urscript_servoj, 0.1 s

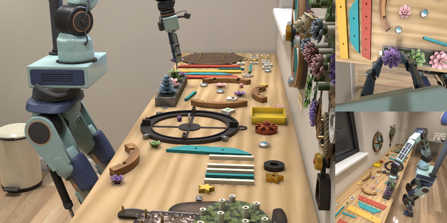R joints -51 34 11 101 -21 39 55, 340 447 931, 18 6 -98, 34 -94 0, 61. Torso joints 372. Base. Camera 647 -1826 1368, -15 95 -29, 99 15 -3
servoj([-0.8858, 0.5948, 0.1858, 1.7607, -0.3690, 0.6758, 0.9604])
rq_move(142)
set_torso([0.372])
set_base([0.000, 0.000, 0.0000])

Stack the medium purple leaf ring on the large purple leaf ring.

servoj([-0.8874, 0.6000, 0.1834, 1.7619, -0.3711, 0.6684, 0.9634])
rq_move(146)
